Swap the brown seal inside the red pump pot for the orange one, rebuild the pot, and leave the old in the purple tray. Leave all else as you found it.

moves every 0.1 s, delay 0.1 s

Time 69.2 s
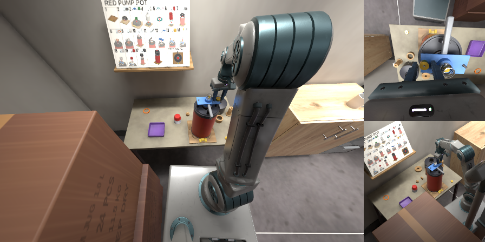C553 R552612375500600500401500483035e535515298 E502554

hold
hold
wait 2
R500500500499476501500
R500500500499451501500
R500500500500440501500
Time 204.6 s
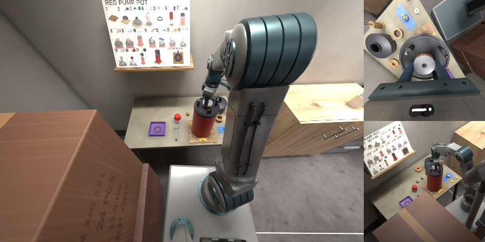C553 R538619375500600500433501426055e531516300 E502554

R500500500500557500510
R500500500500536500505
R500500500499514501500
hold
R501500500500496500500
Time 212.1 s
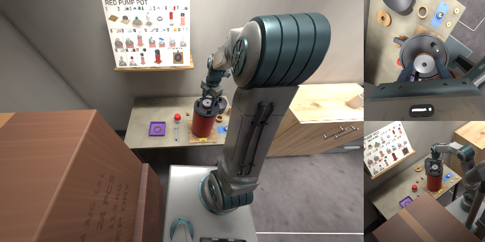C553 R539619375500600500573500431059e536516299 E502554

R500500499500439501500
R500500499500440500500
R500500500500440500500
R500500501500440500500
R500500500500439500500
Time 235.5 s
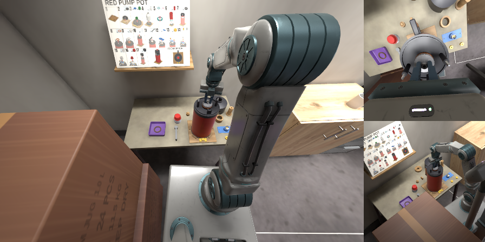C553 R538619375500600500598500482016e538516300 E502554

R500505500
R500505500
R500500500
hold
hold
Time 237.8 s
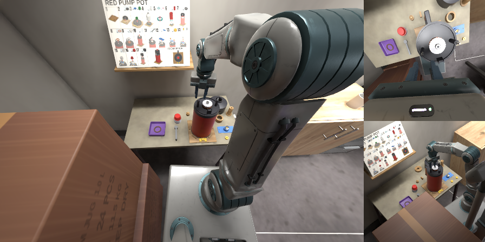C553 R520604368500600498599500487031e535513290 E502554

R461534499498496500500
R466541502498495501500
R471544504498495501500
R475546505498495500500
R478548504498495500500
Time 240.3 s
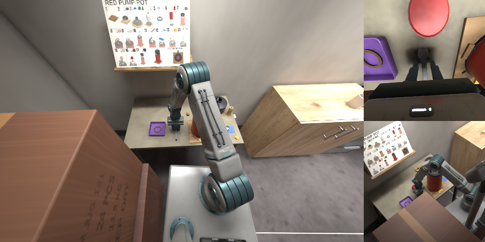C553 R490692373501599489600500504031e510556342 E502554

R500507500
R500502500
hold
R501500500500500501476
hold
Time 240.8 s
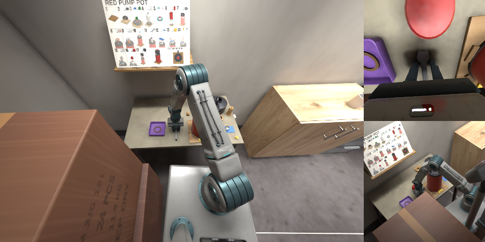C553 R490693373500599490600500504014e510558343 E502554

R500500500500500500500
hold
hold
hold
R500488500500500500504
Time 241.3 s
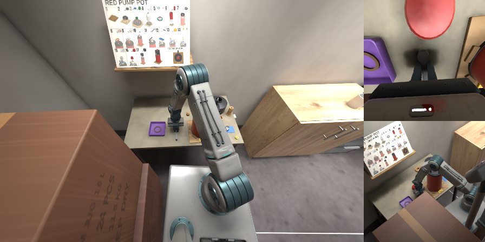C553 R490693373500599490600500504013e510558343 E502554

R500475500
R501460500
R502452500
R502447500
R503447500
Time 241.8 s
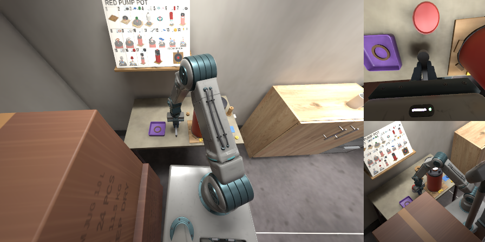C553 R491673373500599490600500504013e514543334 E502554

R504446500
R506446500
R508447500
R510448500500499500500
R514448500501499500500
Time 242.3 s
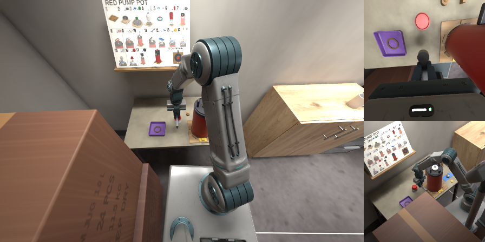C553 R494645373500600490600500505013e522528319 E502554

R517449499502500500500
R521451499502500500500
R524452498502500500500
R526453497502499500500
R527454496503499500500
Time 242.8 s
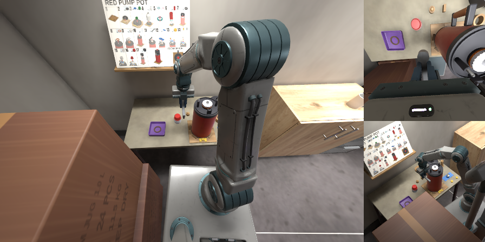C553 R505619371500600494600501505013e530517302 E502554

R530457495
R535461494502500500500
R542471495502500500500
R547482495502499500500
R548496496502499499500
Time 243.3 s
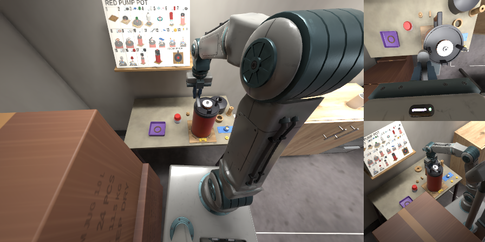C553 R525601369499600499600501506013e537512288 E502554

R544508496
R530517498
R515522499
R505524500500500500500
R501521500
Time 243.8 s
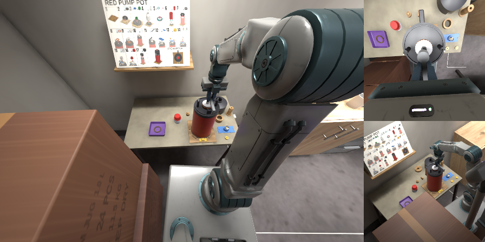C553 R539609367500600500600500507013e539512289 E502554

R500513500
hold
R500500499
R500500499
hold
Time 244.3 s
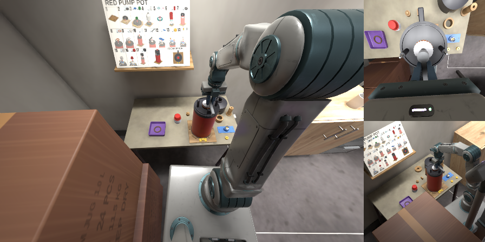C553 R539613367500600500600500507013e539513290 E502554

R499502500
R499504500
R500505499
R500505499
R500505500
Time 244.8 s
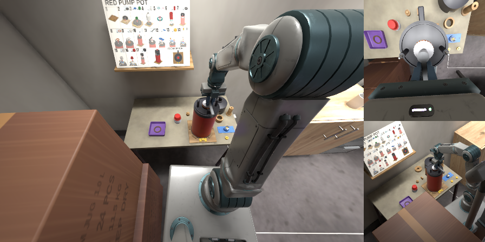C553 R539615367500600500600500507013e539513291 E502554

R500505501
R500505500
R500505499
R500505500
R500506500
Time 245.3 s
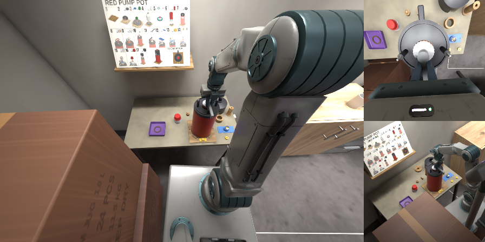C553 R538617367500600501600500507013e539513292 E502554

R500500500500500500500
hold
hold
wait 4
R500502500
R500504500499500500500
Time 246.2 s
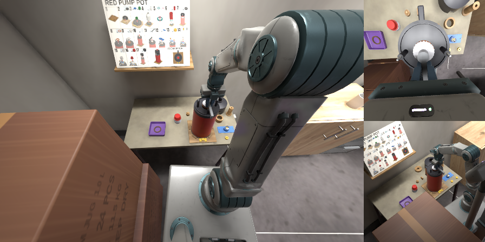C553 R538617367500600501600500507013e539513292 E502554

R500506499
R500508500
R500500500499500500500
R500498500
hold
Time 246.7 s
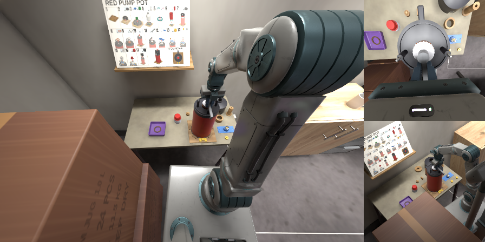C553 R538617367500600501600500507013e539513292 E502554

hold
hold
hold
R500495500
R501491500
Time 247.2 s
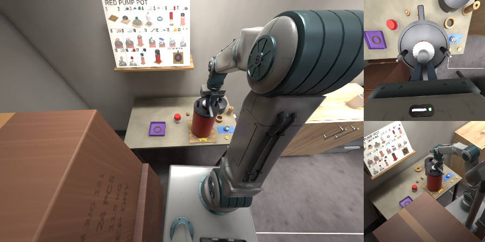C553 R538617367500600500600500507013e539513292 E502554

R501489500
R501490500
R500494501
hold
R500500500
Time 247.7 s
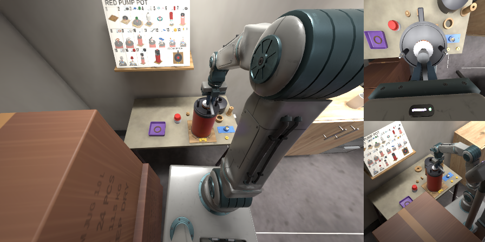C553 R539613368500600500600500507013e539513290 E502554

hold
hold
R500502499500499500500
R499504499500498500500
R499505500
R500505500
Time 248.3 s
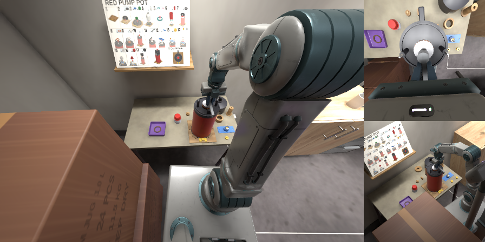C553 R539614367500600500600500508013e539513291 E502554

R500505500
R500505500
R500505500
R500506500
R500505500
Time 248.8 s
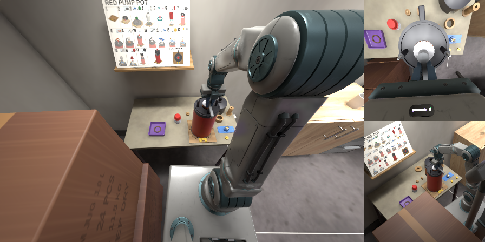C553 R539617367500600500600500509013e539513292 E502554

R500505500
R500505500
R500505499
R500505499
R500500500500500500500
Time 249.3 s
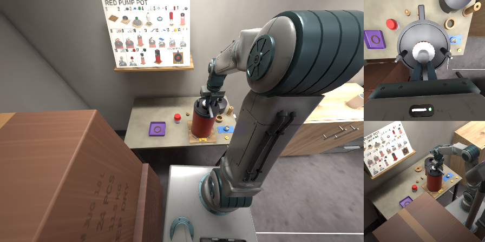C553 R539619367500600500600500509013e539514293 E502554

hold
hold
hold
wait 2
R500500500500500500519
R500500500499500500500
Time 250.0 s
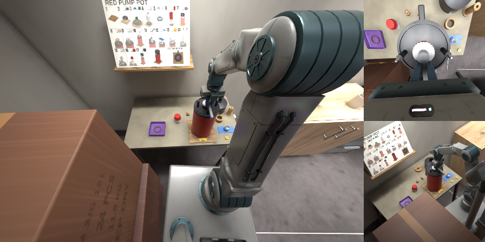C553 R539619367500600501600500508013e539513293 E502554

hold
hold
hold
hold
R500488500
R501477499
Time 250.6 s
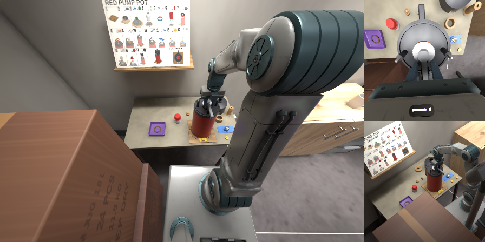C553 R539618367500600500600500508032e539513292 E502554

R504475499
R511481498
R526488497
R540494495500500501506
R550504495
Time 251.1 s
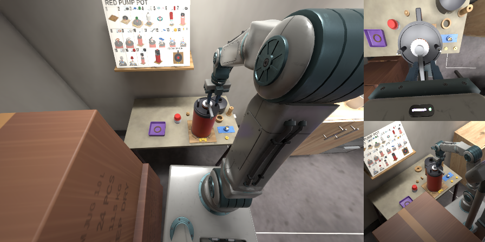C553 R546608366500600500600500509032e541512287 E502554

R552515496500501500510
R549526499
R544534502500501499505
R538541504
R532546506500501500504
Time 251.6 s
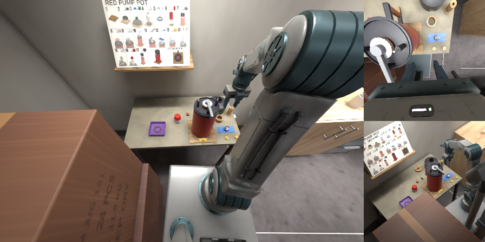C553 R571620366500600500600500507047e547515297 E502554

R526550508
R521551510500501500503
R517552510501501499500
R514553511501501499500
R511554512
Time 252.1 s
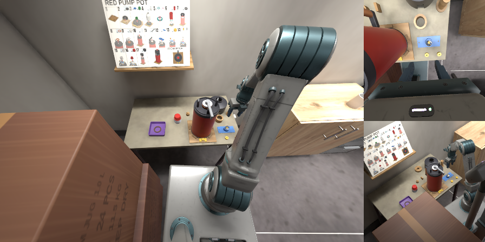C553 R583647370500600500600500506054e556527318 E502554

R509554512500501500500
R506554511
R505551510
R503541506
R501529503
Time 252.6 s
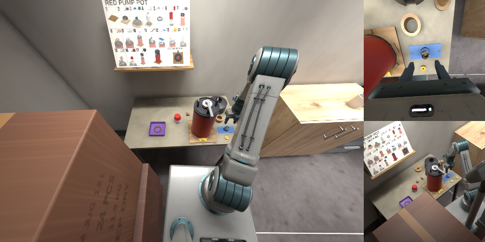C553 R587675376500600499600500505054e564544335 E502554

R500515501
hold
R500500500
hold
R500501500
